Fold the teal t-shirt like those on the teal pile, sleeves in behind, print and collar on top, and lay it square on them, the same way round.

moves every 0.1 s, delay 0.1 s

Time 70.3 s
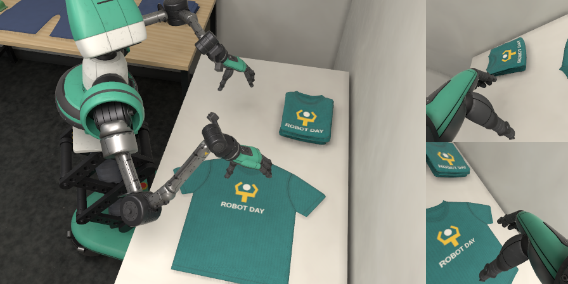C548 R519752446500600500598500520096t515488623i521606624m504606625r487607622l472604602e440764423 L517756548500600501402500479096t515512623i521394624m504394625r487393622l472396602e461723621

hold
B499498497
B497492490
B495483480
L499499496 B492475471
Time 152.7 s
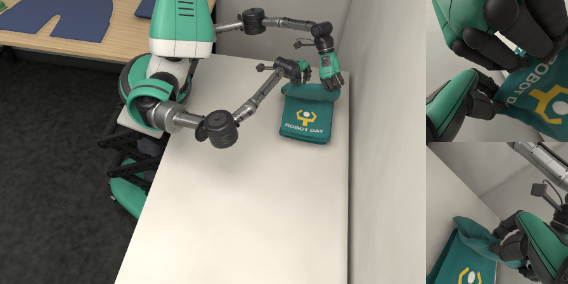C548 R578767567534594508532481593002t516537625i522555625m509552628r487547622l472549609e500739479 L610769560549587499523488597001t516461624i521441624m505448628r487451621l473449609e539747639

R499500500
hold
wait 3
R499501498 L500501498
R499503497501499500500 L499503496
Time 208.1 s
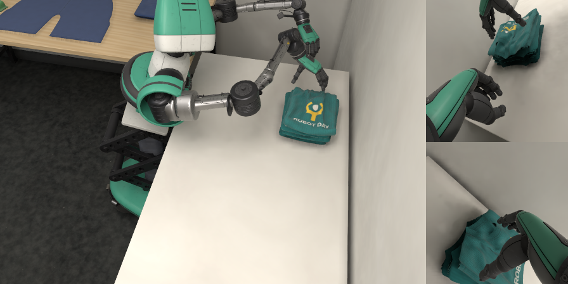C548 R590776574497599486597500477096t515488623i521606624m504606625r488607622l472601604e522742516 L596787630499599485457513589019t515470624i521436625m504435625r487435621l472433609e513764686

R482491477502498500500 L497489486503486499500
R479492475502498500500 L496491484503486499500
R477492473502497500500 L497491482503486499500
R476494471502497501500 L497492480503485499500
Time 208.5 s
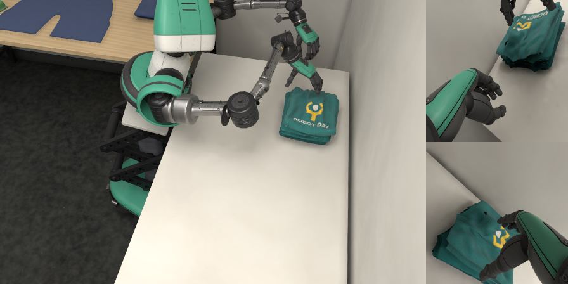C548 R581772563498599490598499481096t515488623i521606624m504606625r488607622l472601604e518742498 L595782623503600491437509577020t515470624i521436625m504435625r487435621l472433609e511760688

R475494469502498501500 L497494478503485499500
R473495468502498501500e480500462 L497494477503485499500
R471495467502498500500 L497495477504485500500
R470496467502498500500 L497496476503485500500
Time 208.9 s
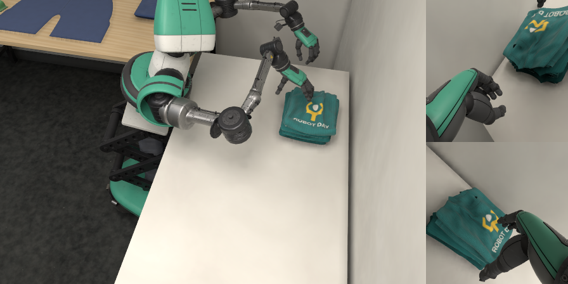C548 R570770551499600492599500484096t515488623i521606624m504606625r488607622l472601604e512743486 L594780615506600496423507564020t515470624i521436625m504435625r487435621l472433609e512758687

R469497466502498501500 L497498475503485499500
R469498466502498501500 L497498475503486499500e513491486
R469498467502498501500 L497499476503486499500e513490484
R469499468502498501500 L498500477503486499500
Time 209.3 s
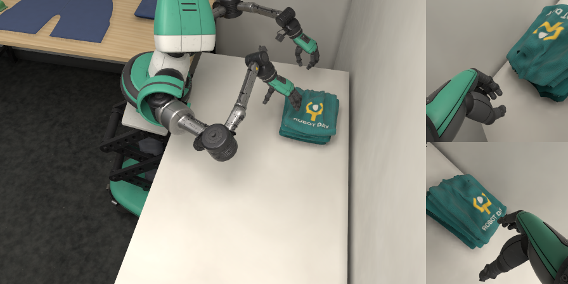C548 R557769537500600496599499486096t515488623i521606624m504606625r488607622l472601604e499746470 L593779605507600502411505546020t515470624i521436625m504435625r487435621l472433609e517755682

R469499469502498501500 L498500477503487499500
R470500470 L498503478503488500500
R472500472501499501500 L498502480503489500500
R474500475502498501500 L498503482503490499500
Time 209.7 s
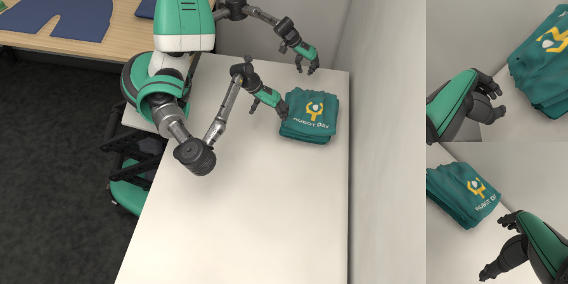C548 R543769524500600498599500489096t515488623i521606624m504606625r488607622l472601604e482749459 L592779595507599508404505528020t515470624i521436625m504435625r487435621l472433609e523752673

R476500477 L498502483502491499500
R479500480501499500500 L499502485502491500500
R483500484 L499503487502492500500
R491500491 L499503490501494499500
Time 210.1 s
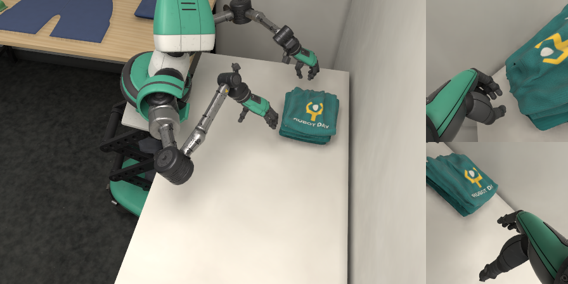C548 R532769515501600500600499491096t515488623i521606624m504606625r488607622l472601604e461752452 L591781588506599513401505513020t515470624i521436625m504435625r487435621l472433609e528750662

R497500498 L500502492501496499500
L500501496501498500500
hold
hold
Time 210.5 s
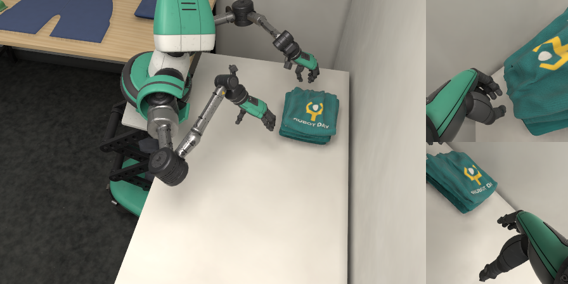C548 R532769514500600500600500491096t515488623i521606624m504606625r488607622l472601604e460752452 L591781586507599514401505509020t515470624i521436625m504435625r487435621l472433609e530750659

hold
L500502499
L501505499
L502508498e501500499
L502510498
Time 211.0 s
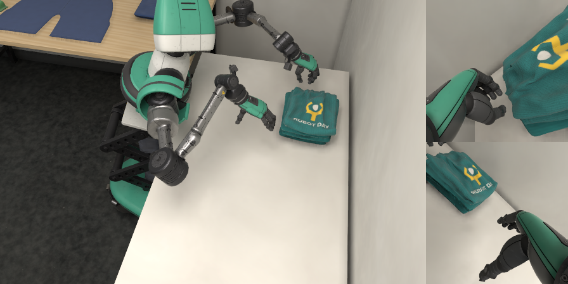C548 R532769514500600500600500491096t515488623i521606624m504606625r488607622l472601604e460752452 L591783585507599514401505510020t515470624i521436625m504435625r487435621l472433609e530750659

L501511498499500500500
L501512498
L501513499
L501513499
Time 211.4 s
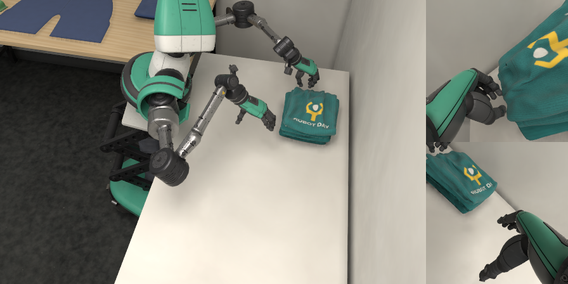C548 R532769514500600500600500491096t515488623i521606624m504606625r488607622l472601604e460752452 L592788585507599513401505510020t515470624i521436625m504435625r487435621l472433609e530752659

L500512499
L500509499
L500505500
hold
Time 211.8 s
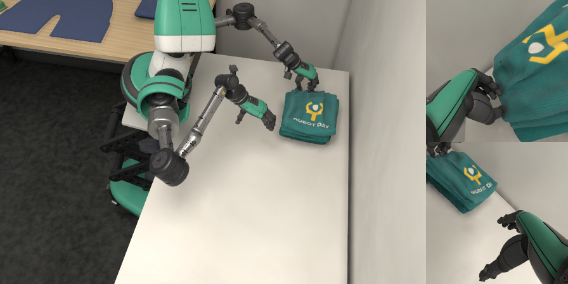C548 R532769514500600500600500491096t515488623i521606624m504606625r488607622l472601604e460752452 L592792584507599513401505510020t515470624i521436625m504435625r487435621l472433609e530754659

L500500501500499500500
Lt500501500
hold
L499500500
L499501500
L500502500
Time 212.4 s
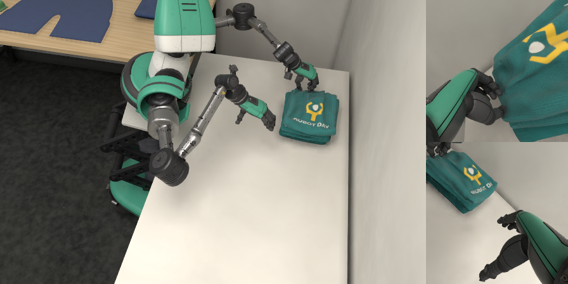C548 R532769514500600500600500491096t515488623i521606624m504606625r488607622l472601604e460752452 L592793584506599513401505509020t515471624i521436625m504435625r487435621l472433609e530755659

L500502500
L500502500
hold
L500502501t500501501
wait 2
Lt501501500i499500500
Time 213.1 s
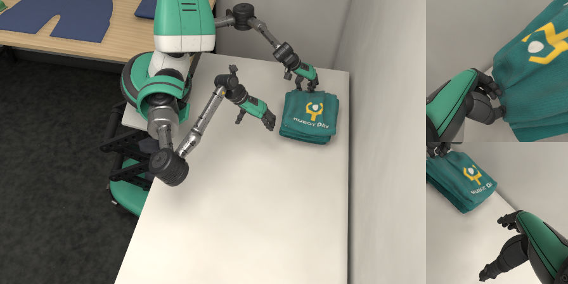C548 R532769514500600500600500491096t515488623i521606624m504606625r488607622l472601604e460752452 L592793584507599513401505509020t515470625i521436625m504435625r487435621l472433609e530755659

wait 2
Lt500495500i500504500m500505500r500505500l500505500
hold
Li501505500m500505500r500505500l500506500
Lt500495500i500505500m500505500r500505500l500506500
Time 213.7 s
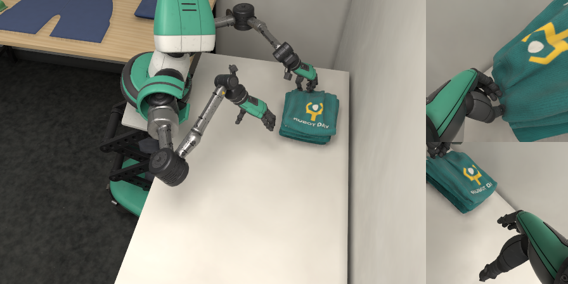C548 R532769514500600500600500491096t515488623i521606624m504606625r488607622l472601604e460752452 L592793584507599513401505509014t515467625i521438626m504440625r487439621l472437609e530755659

L500502500t500495500i500506500m500505500r500505500l500506500
Lt500495500i500507500m500505500r500505500l501506500
Lt500495500i500503499m500505500r500505500l501506500
Lt500494500m500505500r500505500l500506500
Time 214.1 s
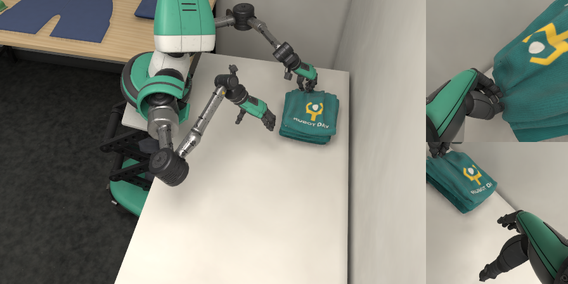C548 R532769514500600500600500491096t515488623i521606624m504606625r488607622l472601604e460752452 L592793584507599513401506509004t515462625i521441627m504446625r487445622l472445609e530755659

Lt500493500m500505500r500505500l500505500
Lt500494500m500505500r500505500
Lm500501499r500502500l501500500
Lt502486495i500511498m501506498r500502500l500501500
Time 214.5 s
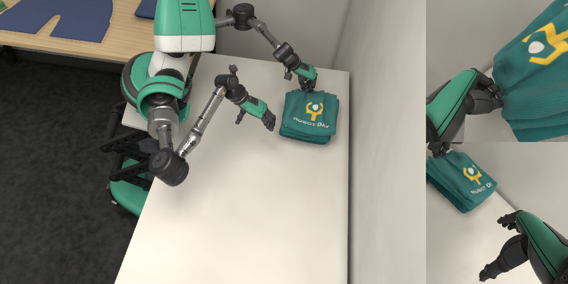C548 R532769514500600500600500491096t515488623i521606624m504606625r488607622l472601604e460752452 L592793584507599513401506509000t515457626i521440626m504450626r487451622l472451610e530755659

Lt503474489i499517495m501509496
L499502500t504467483i499521492m501511495
Lt504466483i499521491m501510494
Lm501509495
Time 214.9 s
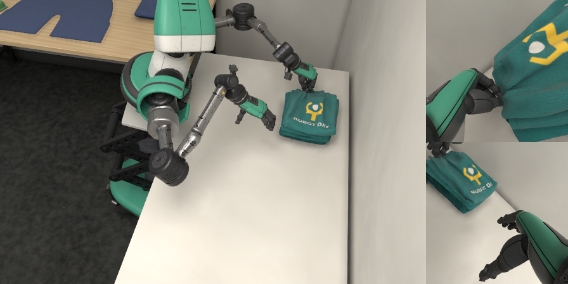C548 R532769514500600500600500491096t515488623i521606624m504606625r488607622l472601604e460752452 L592793584507599513401506509000t515454625i523442626m504454625r487453622l472451610e530755659

hold
Lt502472485i491516493
Li490515494
hold
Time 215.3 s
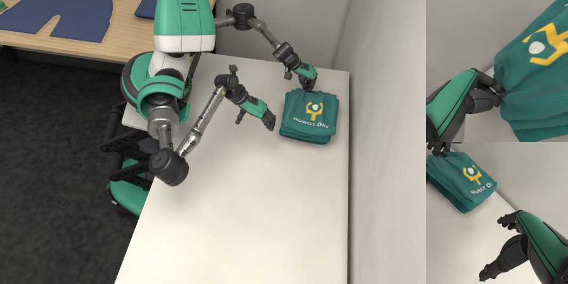C548 R532769514500600500600500491096t515488623i521606624m504606625r488607622l472601604e460752452 L592793584507599513401506509000t517449623i528445625m506454625r487453622l472451610e530755659

L500502501
Li494519492
hold
hold
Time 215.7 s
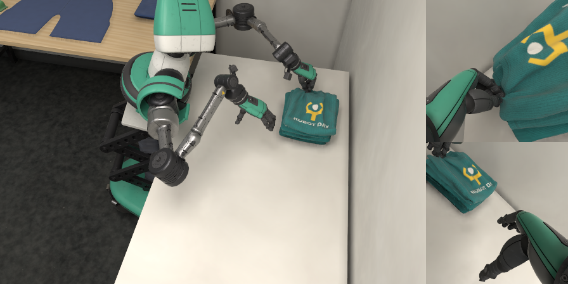C548 R531769514500600500600500491096t515488623i521606624m504606625r488607622l472601604e460752452 L592793584507599513401506509000t516449623i523441627m506454624r487453622l472451610e530755659

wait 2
L500500502500500500500
L500497502500500499500
L499494501500501497500
L497492501499501496500
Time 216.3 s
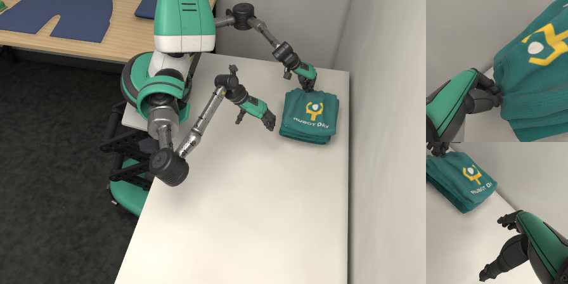C548 R532769514500600500600500491096t515488623i521606624m504606625r488607622l472601604e460752452 L592792584507599513401506509000t516449623i522440627m506454624r487453622l472451610e530755660

L494491501499500496500
L492491502499500496500
L491491502499501496500
L489492502499501496500i498523490
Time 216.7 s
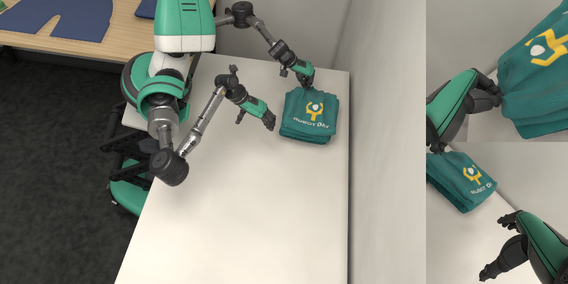C548 R532769514500600500600500491096t515488623i521606624m504606625r488607622l472601604e460752452 L590789585514598511401512510000t516449623i521440627m506454624r487453622l472451610e529754662

L488494503499501496500
L486495503499501495500
L485497503499501495500
L485499503499501496500e494498510
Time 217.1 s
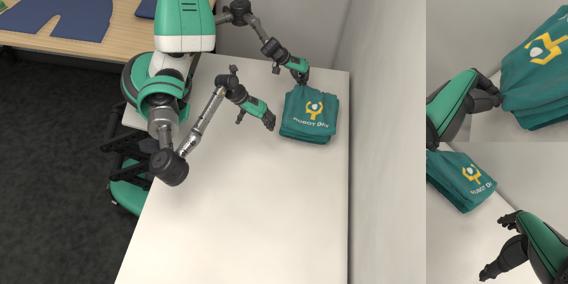C548 R532769514500600500600500491096t515488623i521606624m504606625r488607622l472601604e460752452 L585786586520597509403519511000t517450623i517439627m506455624r487453622l472451610e527754667

L486501503499500496500
L486501502500500496500
L487504502500501497500
L489505502499501497500
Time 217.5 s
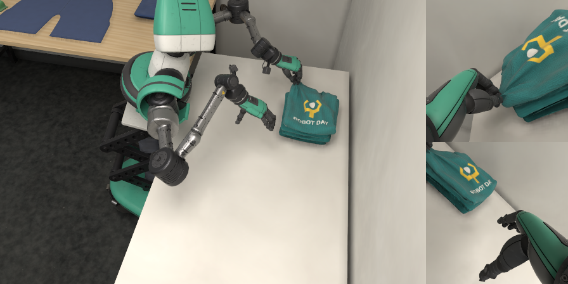C548 R532769514500600500600500491096t515488623i521606624m504606625r488607622l472601604e460752452 L579786587527596508404526511000t517450623i517440627m506455624r487453622l472451610e525754670

L491505502
L492504501500500498500
hold
hold
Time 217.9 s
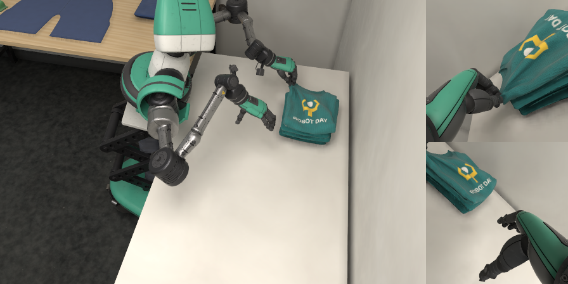C548 R532769514500600500600500491096t515488623i521606624m504606625r488607622l472601604e460752452 L575788588531595507405530512000t517450624i517439627m506455624r487453622l472451610e524755673

hold
hold
L498501500
L497502500
L497503499
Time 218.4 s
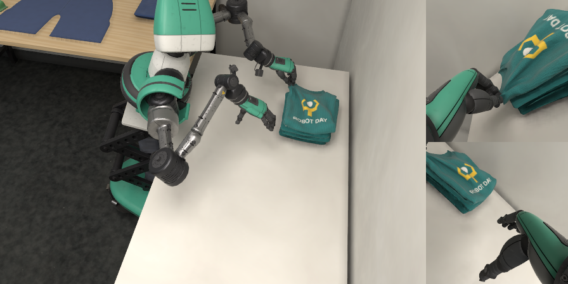C548 R532769514500600500600500491096t515488623i521606624m504606625r488607622l472601604e460752452 L575788588531595507405530512000t517450624i517439627m506455624r487453622l472451610e524755673

L497504498
L497505497
L497506497
L498506498500501499500
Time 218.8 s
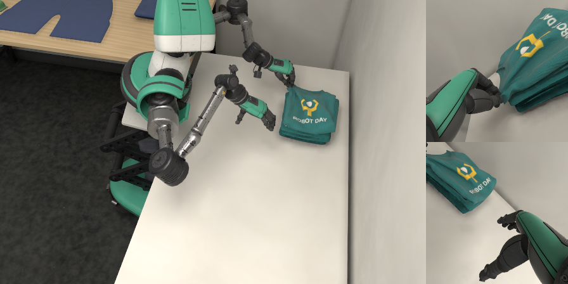C548 R532769514500600500600500491096t515488623i521606624m504606625r488607622l472601604e460752452 L574790587531595507405530512000t517450624i517439627m506455624r487453622l472451610e524756672

L498505498
L499503499
hold
hold
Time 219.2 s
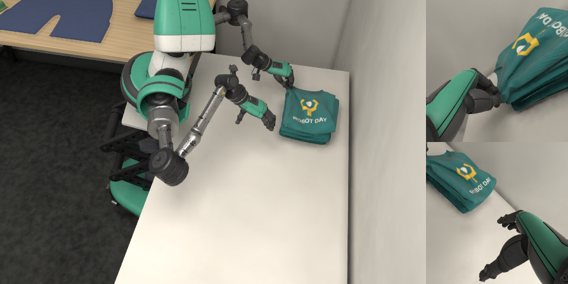C548 R532769514500600500600500491096t515488623i521606624m504606625r488607622l472601604e460752452 L573792586532594507406531513000t517450624i517439627m506455624r487453622l472451610e524757672

hold
Lt502477488i503521492m499504497r500498500l500497500
Lt499499498i503507497m498491501r500489501l498489501
Lt498524501i502494498m500476502r499478502l498476501
Lt497531501i500486499m499467504r500478500l500477500
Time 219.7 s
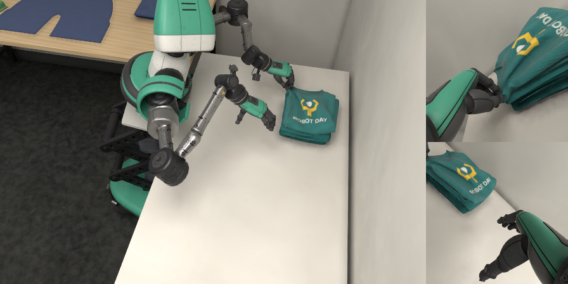C548 R532769514500600500600500491096t515488623i521606624m504606625r488607622l472601604e460752452 L573792586532595507406531513000t518451623i521438627m505452624r487446622l471444610e524757672

Li500482499m500481501r501486499l502483499
Lt499516499i500489499m499489499r501492498l502492499
Lt499507500i500497500r500493499l501495499
Lr500495500
